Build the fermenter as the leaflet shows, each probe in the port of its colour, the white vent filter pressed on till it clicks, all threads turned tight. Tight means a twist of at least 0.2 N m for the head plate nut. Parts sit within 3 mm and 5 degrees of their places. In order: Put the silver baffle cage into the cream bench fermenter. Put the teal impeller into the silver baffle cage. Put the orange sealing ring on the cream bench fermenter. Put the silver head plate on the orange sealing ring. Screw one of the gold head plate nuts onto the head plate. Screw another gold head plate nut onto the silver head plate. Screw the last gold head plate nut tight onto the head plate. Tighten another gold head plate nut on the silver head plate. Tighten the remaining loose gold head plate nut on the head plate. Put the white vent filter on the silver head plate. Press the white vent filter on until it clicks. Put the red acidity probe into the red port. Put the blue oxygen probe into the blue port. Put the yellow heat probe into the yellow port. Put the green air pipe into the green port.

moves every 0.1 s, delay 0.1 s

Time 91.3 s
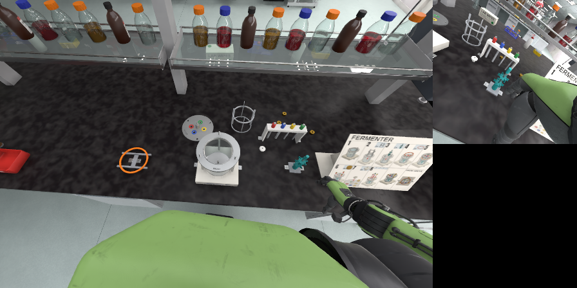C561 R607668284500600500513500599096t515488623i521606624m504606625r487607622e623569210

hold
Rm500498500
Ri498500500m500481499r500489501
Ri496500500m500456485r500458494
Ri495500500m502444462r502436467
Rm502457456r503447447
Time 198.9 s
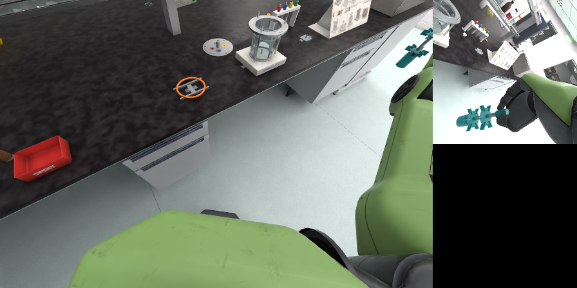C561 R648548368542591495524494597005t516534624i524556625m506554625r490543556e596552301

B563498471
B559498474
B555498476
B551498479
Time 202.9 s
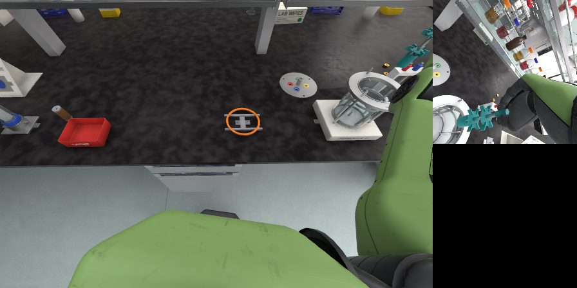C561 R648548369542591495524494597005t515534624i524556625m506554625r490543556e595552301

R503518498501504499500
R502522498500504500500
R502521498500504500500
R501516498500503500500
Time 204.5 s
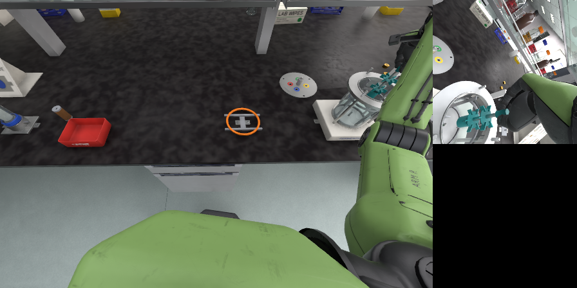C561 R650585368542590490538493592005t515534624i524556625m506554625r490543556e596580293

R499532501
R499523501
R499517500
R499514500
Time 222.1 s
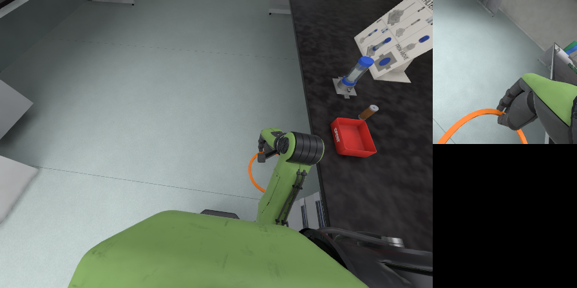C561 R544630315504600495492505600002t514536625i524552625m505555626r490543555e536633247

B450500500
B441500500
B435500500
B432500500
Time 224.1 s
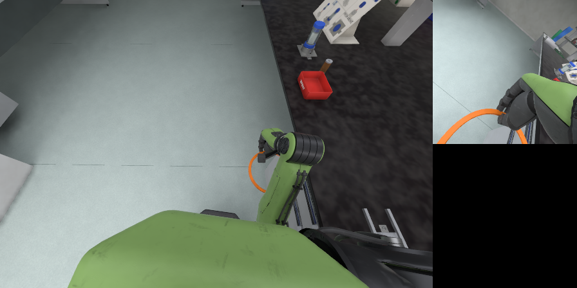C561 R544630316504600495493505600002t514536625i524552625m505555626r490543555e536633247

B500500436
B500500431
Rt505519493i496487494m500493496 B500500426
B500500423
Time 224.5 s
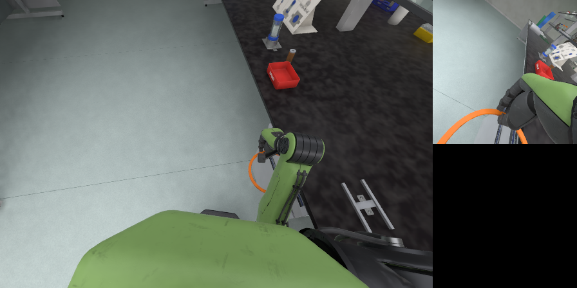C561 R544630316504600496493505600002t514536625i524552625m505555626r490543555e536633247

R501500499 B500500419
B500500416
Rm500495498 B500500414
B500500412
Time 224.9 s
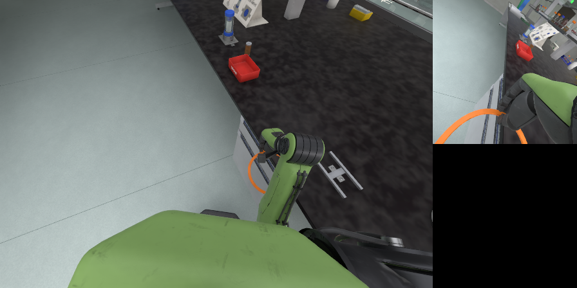C561 R544630315504600495493505600002t514535625i524552625m506554625r490543555e536633247

B500500410
B500500409
B500500409
B500500410
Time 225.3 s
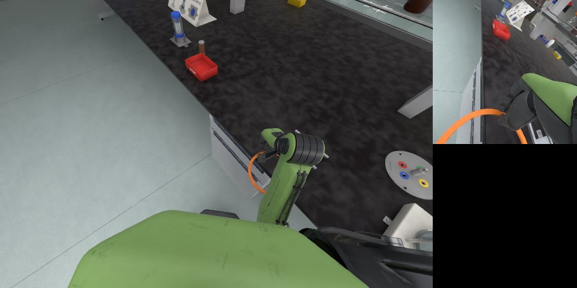C561 R544630315504600495493505600002t514536625i524552625m506554625r490543555e536633247

B500500411
B500500413
B500500415
B500500419
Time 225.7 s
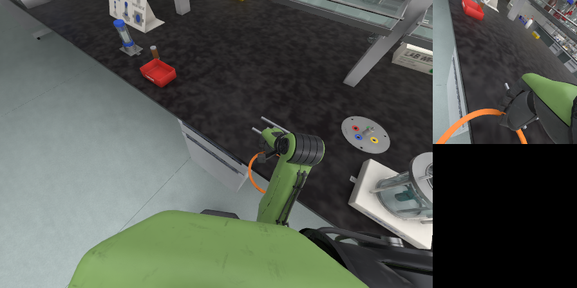C561 R544630315504600495493505600002t514536625i524552625m506554625r490543555e536633247

B500500422
B500500426
B500500431
B500500436
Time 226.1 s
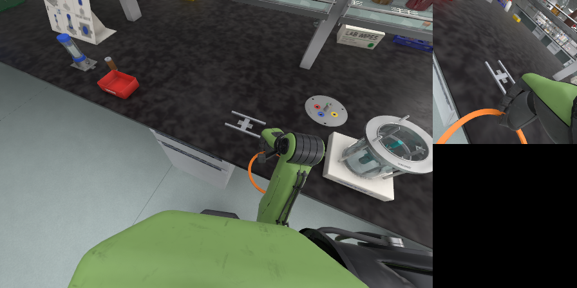C561 R544630316504600496493505600002t514536625i524552625m506554625r490543555e536633247

B500500441
B500500447
B500500453
R499499500 B500500460
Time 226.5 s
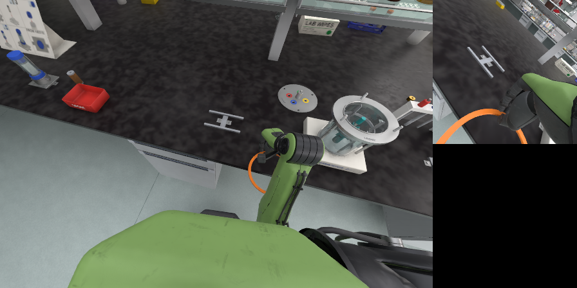C561 R544630316504600496493505600002t514536625i524552625m506554625r490543555e536633247

B500500467
B500500474
R500500501 B500500481
B500500488
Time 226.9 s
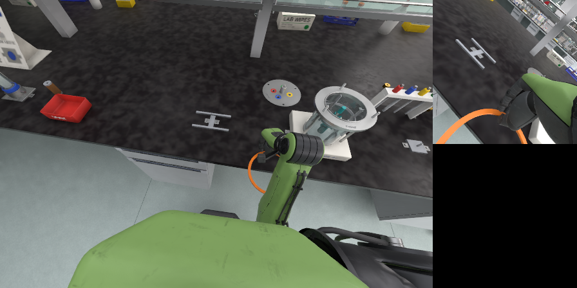C561 R544630316504600496493505600002t514536625i524552625m506554625r490543555e536633247

hold
hold
hold
R502496510 B500500500
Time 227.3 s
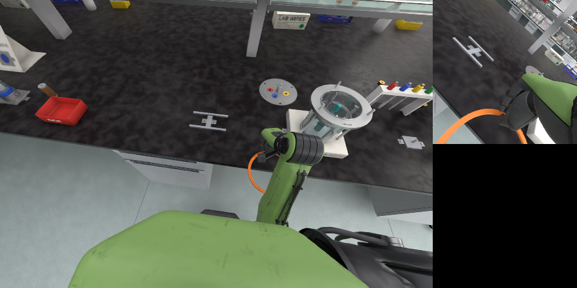C561 R544630316504600496493505600002t514536625i524552625m506554625r490543555e536633246

R505492522500501500500
R508488536500502499500
R509484545
R510480550501502499500
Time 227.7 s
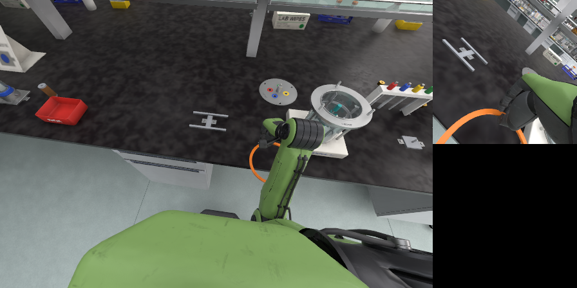C561 R546626326504600495494505600002t514536625i524552625m506554625r490543555e539632255

R510477550501503500500t506519493
R510474549501504500500
R510470547501504500500
R511467545501505500500
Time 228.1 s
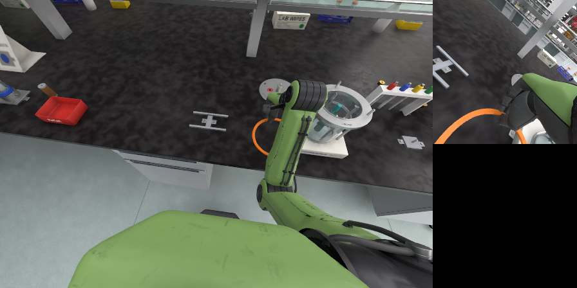C561 R550617346504600496498504600002t515535625i524552625m506554625r490543555e544623276

R512465543501505501500
R514462540501507501500
R516461537501508501500
R523461531501510501500
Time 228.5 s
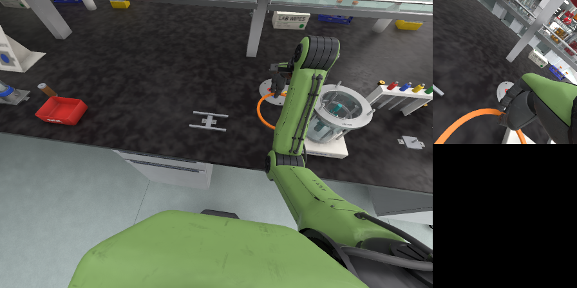C561 R555602364502600496507504600002t515535625i524552625m506554625r490543555e549610293

R531464525500512500500
R542472515500514500500
R550482507500516499500
R555491499499517498500
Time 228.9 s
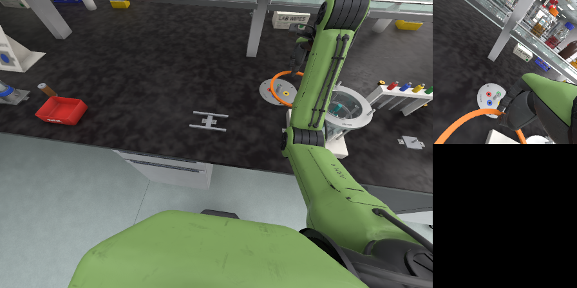C561 R569589373501600495524504597002t515535625i524552625m506554625r490543555e558595304

R557494494499517498500
R557498491500518498500
R556500489500518498500
R556502487500518498500
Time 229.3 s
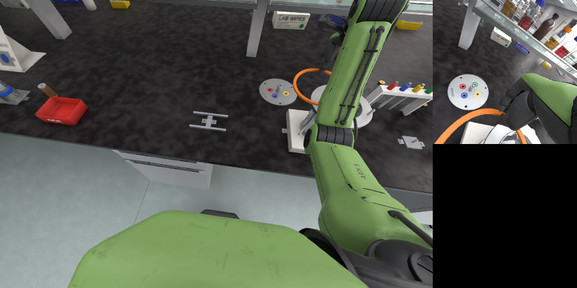C561 R592587371501600494547504588002t515535625i524552625m506554625r490543555e572591303

R555502485501518498500
R550503486502516498500
R542503487502514498500
R532503489501511498500
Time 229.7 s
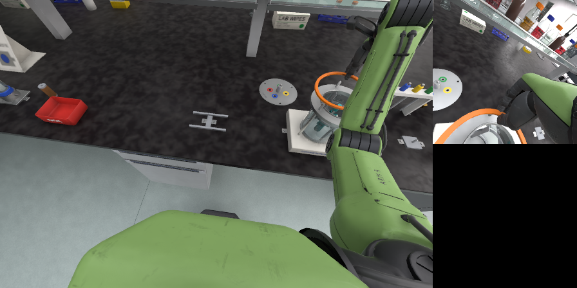C561 R613588366502600496567502574002t515535625i524552625m506554625r490543555e584589297

R523503492501508499500
R513501495
hold
hold
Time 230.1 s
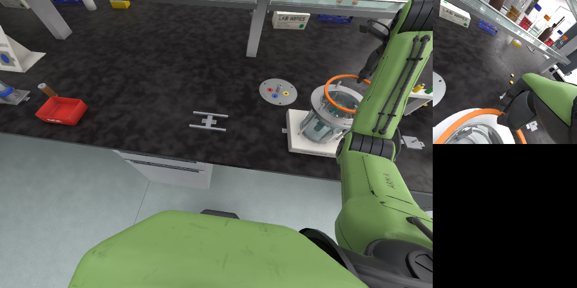C561 R621589363503600496574500568002t515535625i524552625m506554625r490543555e589589294

R499500500500500500500
R500501500
R501508499500502501500
R502515497499505502500
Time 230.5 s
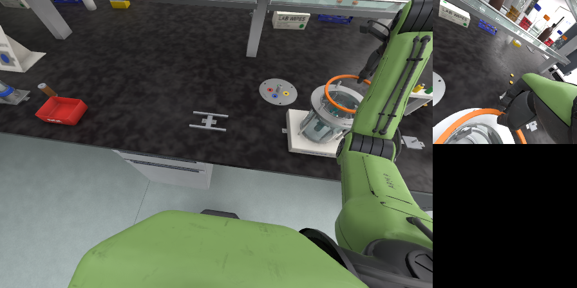C561 R621590363503600496574500567002t515535625i524552625m506554625r490543555e590589293

R502517497499505502500
R502516497499504502500
R501514499
R500513499500502500500t504519493i496488494m500496498
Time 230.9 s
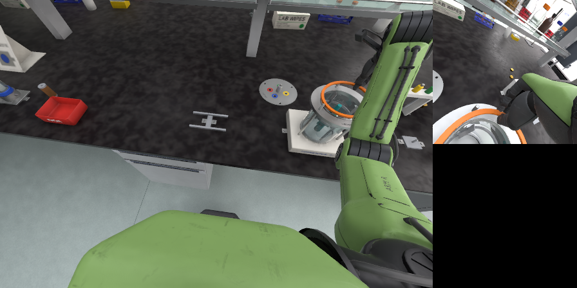C561 R622596361500600495578503563002t515535625i524552625m506554625r490543555e590591291

R499513499
R500512499500501500500
R500508500
hold
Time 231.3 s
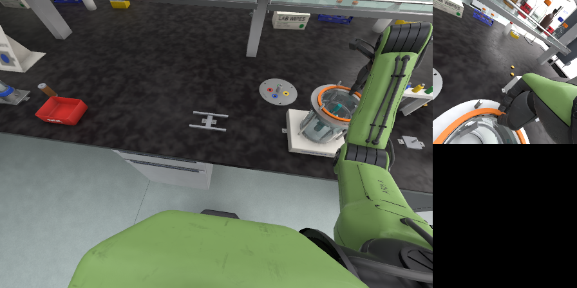C561 R622601361500600495579503561003t514536625i522552625m507554625r490543555e590594289

hold
hold
Rt502510497i500494497m500498499
Rt500499500i500499500m500499500
Rt500498500i500501500m500501500
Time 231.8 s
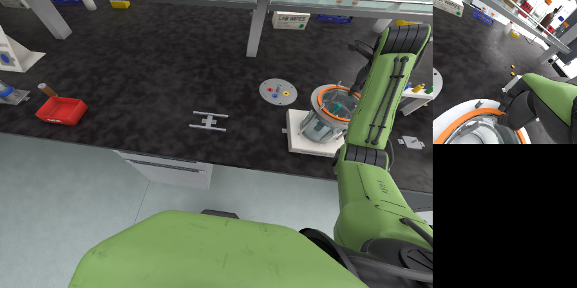C561 R622602361500600495579503561003t514535625i522553625m507555625r490543555e590595289

Rt500497500i500503500m500503500
Rt500497500i500504500m500504500
Rt501495500i500508500m500507500r500499503
Rt501498500i500507500r500498506
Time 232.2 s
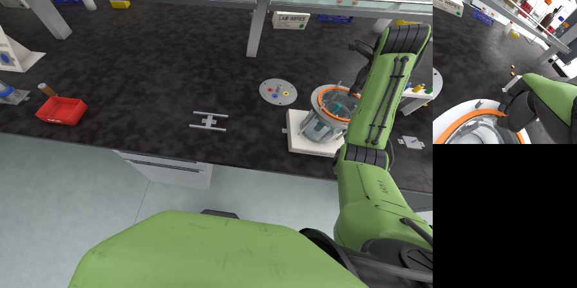C561 R622602361500600495579503561010t514532625i522556625m507558625r490543556e590595289

Ri501505500r500497507
Rr500498506
Ri501501500r500500505
R500495500
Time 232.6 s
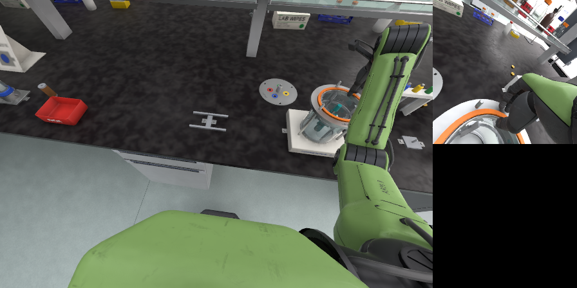C561 R622602361500600495579503561017t515530625i523562625m507562625r490540563e590595289

R499486501500499500500
R499476501500498500500r500500501
R498471502500497500500
R498470501500497500500
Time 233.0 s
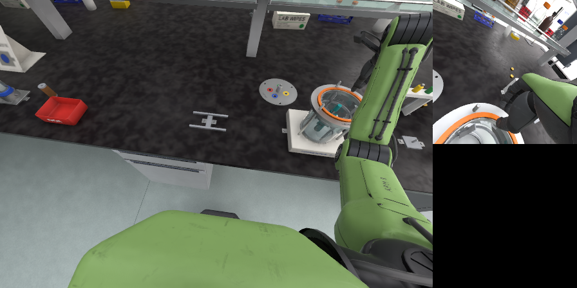C561 R622595362500600495578503563017t515530625i523562625m507562625r490541566e590592291

R498472501500497500500
R499479501500498500500
hold
R500498500
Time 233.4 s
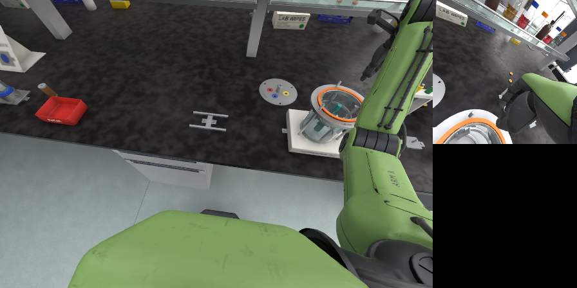C561 R621585362500600496576503565017t515530625i523562625m507562625r490540566e590586295

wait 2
Ri500503501
Rt500491501i500513503m499493494
Rt500475502i498528503m498482476
Rt500465500i496535499m499480459
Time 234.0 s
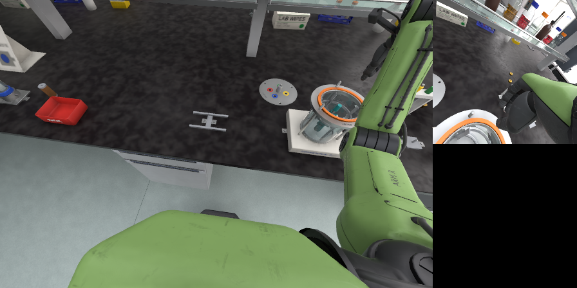C561 R621585362500600495576503565020t515529625i523566626m507561624r490540566e590585295

Rt501466497i493530496m500490458
Rt500479496m501498475
Rt500490497i496507497m501500491
Ri498502499m501500496
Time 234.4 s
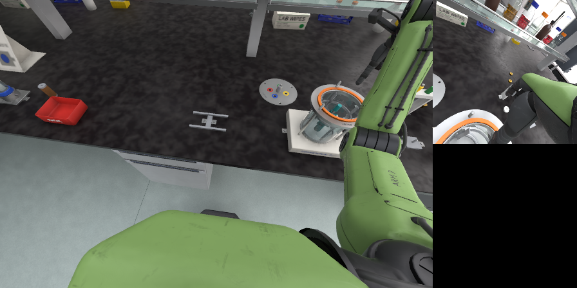C561 R622585362500600495576503565067t515491624i517604625m506543578r490540566e590585295

hold
Rm500501498
hold
hold
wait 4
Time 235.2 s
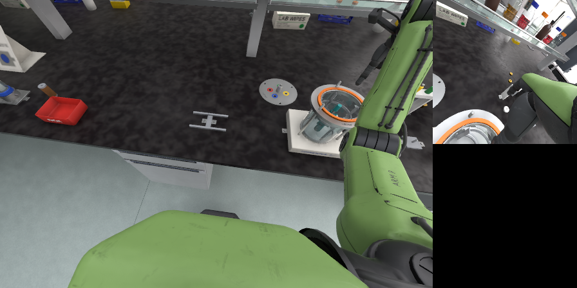C561 R621585362500600495576503565072t515488623i515606624m506543574r490540566e590585295

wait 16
R500499500
R500496500e500496500
R499491500e500491500
R499486500e500486500
R499482500e500482500
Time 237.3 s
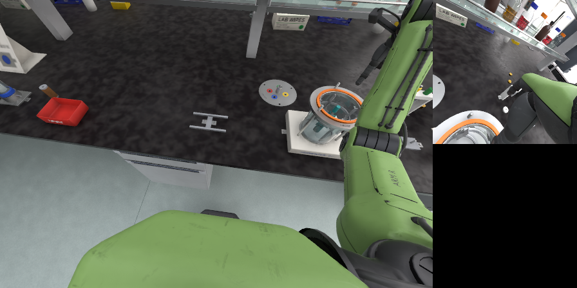C561 R621585362500600495576503565072t515488623i515606624m506543574r490540566e590586295

R500478500e500478500
R500473500e500474501
R500469500e500472502
R499471500e500473502
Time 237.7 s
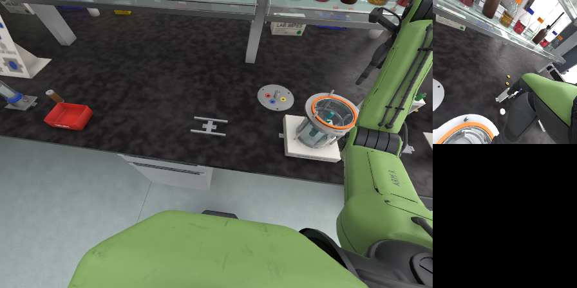C561 R621585362500600495576503565072t515488623i515606624m506543574r490540566e590586295

R499473500e500475501
R500476501e500476500
R500476501e500476500
R500477500e500477500
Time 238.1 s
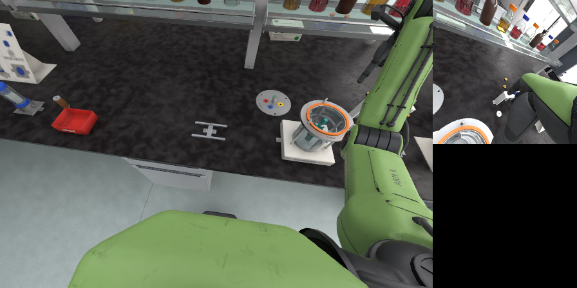C561 R622584362500600496575503566072t515488623i515606624m506543574r490540566e590585296

R499476500e500477500
R499476500e500477500
R500474500e500475501
R500475500e500476501
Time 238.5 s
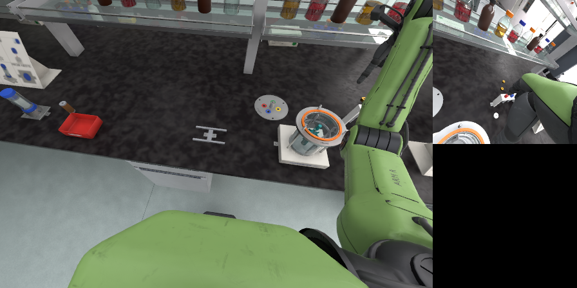C561 R621584362500600496575503566072t515488623i515606624m506543574r490540566e590586296

R500476500e500476500
R499478500e500477500
R499476501e500476500
R500476501e500476500
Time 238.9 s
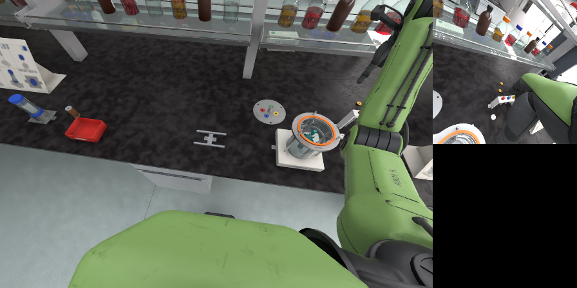C561 R621584362500600495575503565072t515488623i515606624m506543574r490540566e590586296

R500475500e500475501
R500476500e500476500
R500476500e500476500
R500477500e500477500
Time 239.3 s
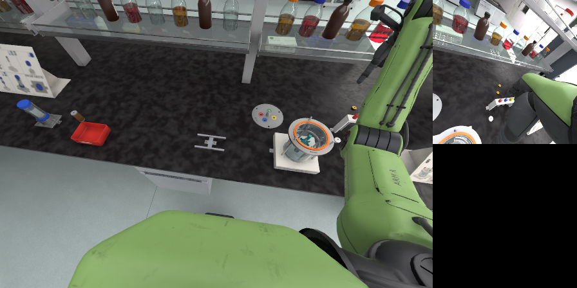C561 R622584362500600496575503566072t515488623i515606624m506543574r490540566e590586296

R499480500e500479499
R499484500e500483499
R499489500e500488499
R500494500
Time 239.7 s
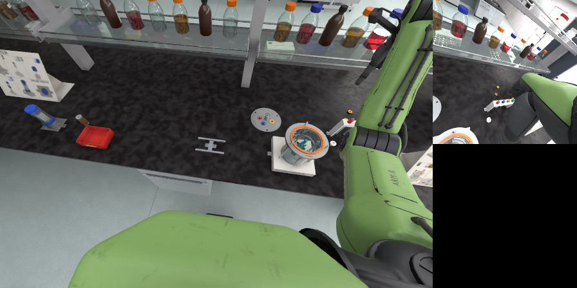C561 R621585362500600496576503565072t515488623i515606624m506543574r490540566e590586295

R500498500
hold
hold
hold
hold
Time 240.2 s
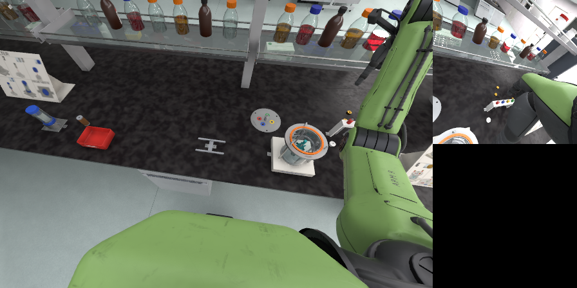C561 R621585362500600495576503565072t515488623i515606624m506543574r490540566e590585295

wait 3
B500500496
B500500489
B500500479
R501499499 B500500468
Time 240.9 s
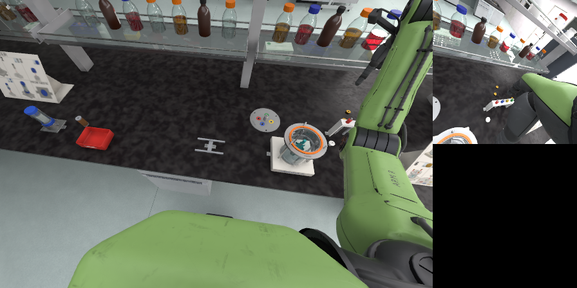C561 R621585362500600495576503565072t515488623i515606624m506543574r490540566e590585295

B500500459
B500500450
R501500499 B500500442
B500500435
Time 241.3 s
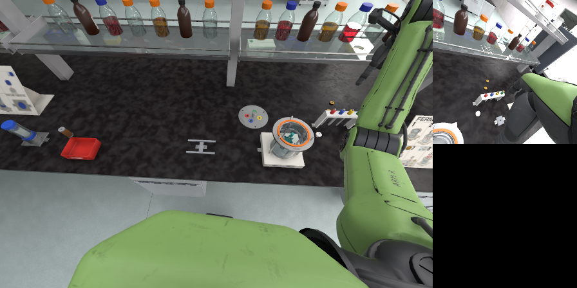C561 R622585362500600495576503565072t515488623i515606624m506543574r490540566e590585295

B500500429
B500500424
B500500419
R500499499 B500500416
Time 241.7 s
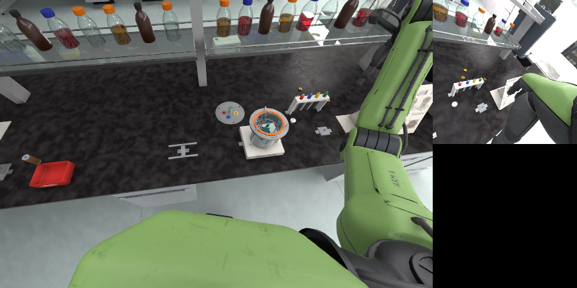C561 R622585362500600495576503565072t515488623i515606624m506543574r490540566e590585295

B500500414
B500500413
B500500413
B500500415
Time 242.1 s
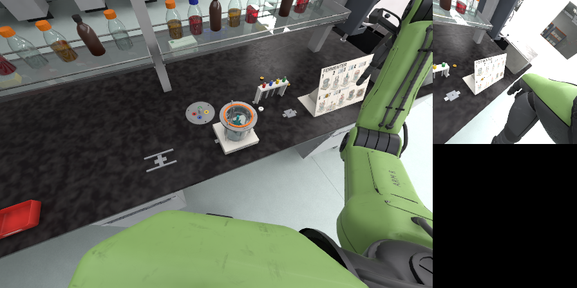C561 R622585362500600495576503565072t515488623i515606624m506543574r490540566e590585295

B500500417
B500500422
B500500427
B500500433
